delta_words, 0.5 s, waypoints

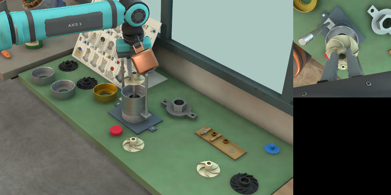R -42 788 1289, 0 100 0, 98 0 18, 18. Camera 1779, 0 57 82, 100 0 0

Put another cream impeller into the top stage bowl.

R down 17 tipaway 0 close 6
